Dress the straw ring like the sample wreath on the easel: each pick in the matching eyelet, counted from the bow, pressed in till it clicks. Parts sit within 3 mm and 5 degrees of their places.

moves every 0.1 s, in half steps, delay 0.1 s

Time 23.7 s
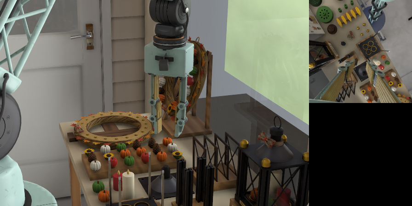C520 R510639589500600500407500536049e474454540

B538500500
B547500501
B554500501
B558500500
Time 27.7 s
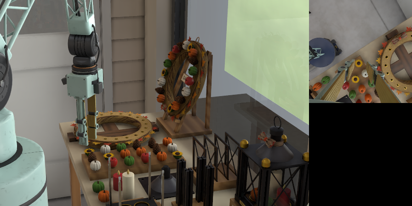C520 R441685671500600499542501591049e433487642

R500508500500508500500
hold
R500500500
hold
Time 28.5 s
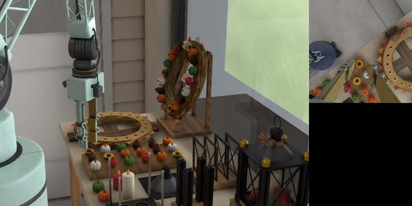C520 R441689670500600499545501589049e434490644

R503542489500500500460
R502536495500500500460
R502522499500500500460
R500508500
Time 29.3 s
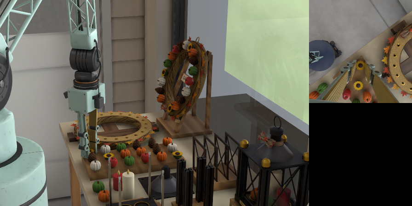C520 R442696669500600499545501589034e436496648

hold
R500482500
R500462500
R499434503500504500500
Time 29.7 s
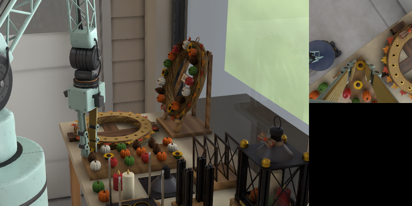C520 R442693669500600499545501589034e435492646

R498420513500506500500
R494420533498510501500
R489436559498514501500
R486464581497518499500
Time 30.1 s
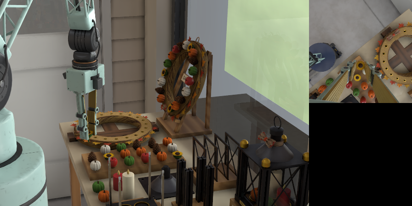C520 R441677675500600500552500586034e431481638

R482486595500518500500
R482500602502518499500
R480504603503518501500
R481508596504516500500
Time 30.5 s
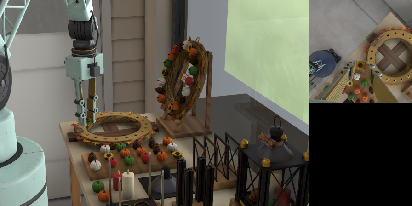C520 R437675696500600497563502578034e425486644

R483516588504516500500
R487522571504512500500
R490528552504510500500
R495528528
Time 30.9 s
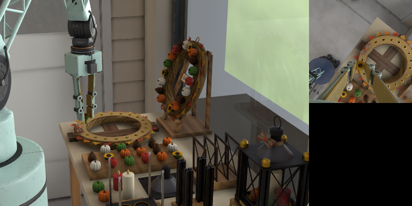C520 R434679712500600497570502571034e422495651

R497522511
R500510504
R500504500
hold
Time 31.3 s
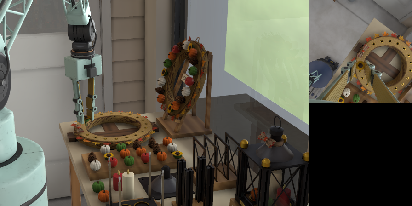C520 R434681713500600499571501571034e423497652

hold
R505500493
R507500484
R509500483
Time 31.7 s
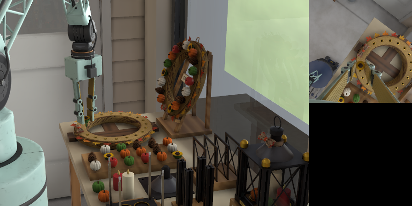C520 R434682712500600499571500571034e423497651

R507498487
hold
hold
R500502500
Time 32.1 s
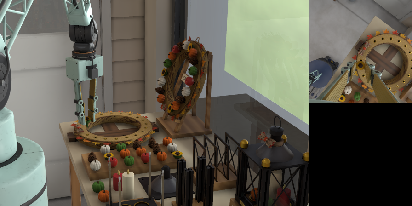C520 R435681710500600499571501571034e424496651

hold
R500502500
R498514501
R499528503
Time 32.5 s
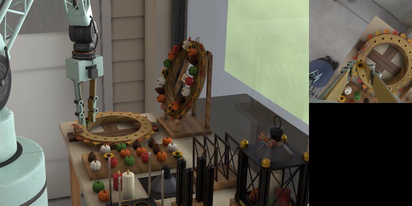C520 R435683710500600499571501571034e424497651

R499538503
R500536500
R500532500
R500526500
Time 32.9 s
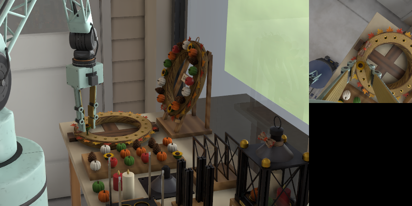C520 R435690710500600499571501571034e424503655

R500526500
R500524500
R500520500
R499518498
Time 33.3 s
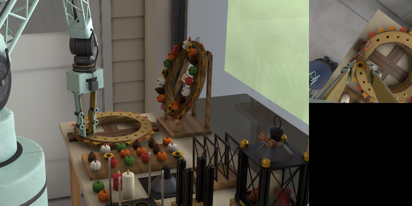C520 R435694710500600499571501571034e425506657

hold
hold
R499512498
R499508498502500499514
R499506498
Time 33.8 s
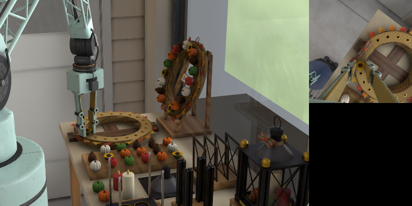C520 R435694710500600499571501571034e425506656

hold
R500500500
hold
hold
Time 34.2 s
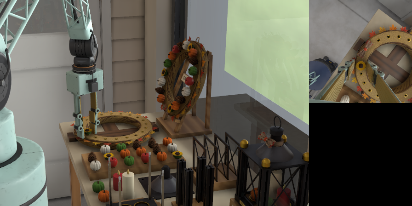C520 R435695710500600499571500571048e425506657

hold
R500482500
R502462499
R504444495
R511442487498498501500
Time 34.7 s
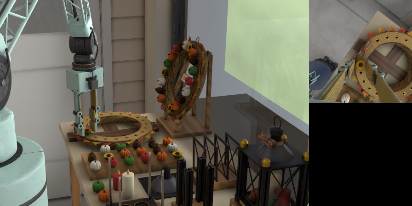C520 R435689710500600500571500571048e425500653

R530450464498494501500
R552466441498490501500
R564484427498486501500
R568496421498486501500
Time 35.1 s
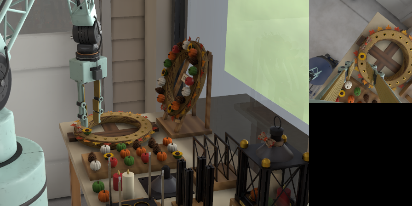C520 R445680699500600500565500576048e432491646

R569498420497486499500
R571500419497486499500
R569500420497486499500
R569500422497486499500
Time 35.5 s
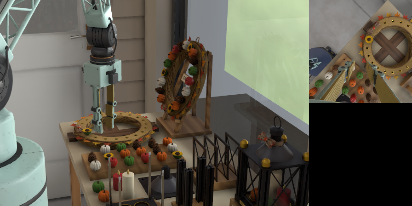C520 R458680684499600500558500581048e444486638

R563504425497488499500
R557512431496488497500
R546522444496490497500
R533526461497492499500
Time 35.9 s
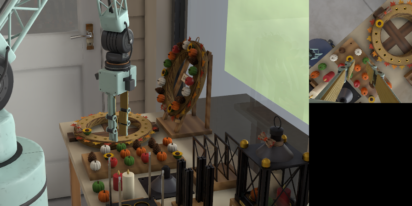C520 R471681668499600500550500587048e456486633

R519526478
R510520490
hold
R500504500
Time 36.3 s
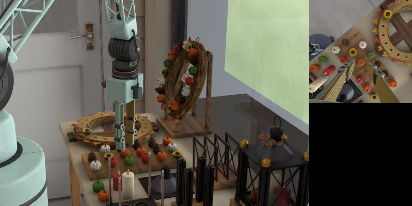C520 R475686664499600500548501588048e460489633

R500500500499500498500
hold
hold
R498514501
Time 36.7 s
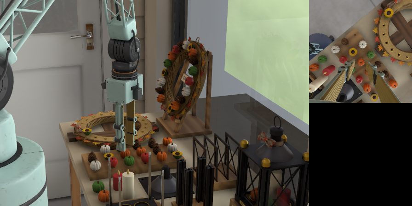C520 R475686664500600499548501588048e459489634

R498530501
R498542501
R498542501500500500460
R500532500502500499460
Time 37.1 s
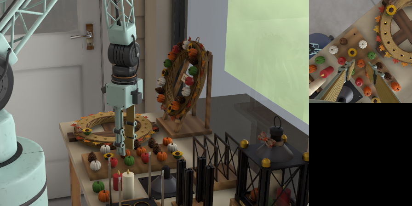C520 R475693664500600499548501588048e461495638

R500520500502500499460
R500506500502500499462
R500504500
hold
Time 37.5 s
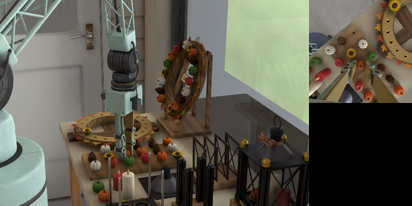C520 R475696664500600500548500588034e461497639

hold
hold
hold
R500486500
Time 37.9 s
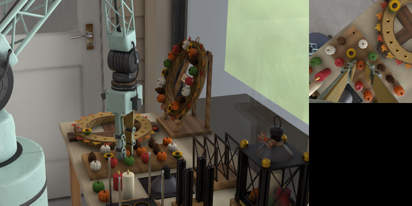C520 R475696664500600499548500588034e461497639

R498462501
R496430505
R491414512
R477420532
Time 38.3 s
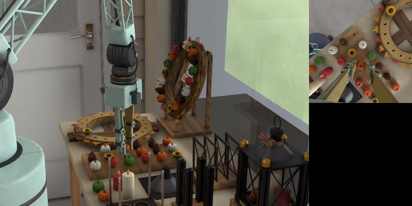C520 R474686665501600501548499588034e457486633

R460438555498498501500
R445466573
R436490582498498501500
R430502588
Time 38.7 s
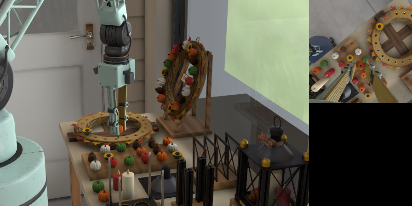C520 R465674676501600499547501588034e445482635

R430504588
R434504583
R440510577504498503500
R449520563
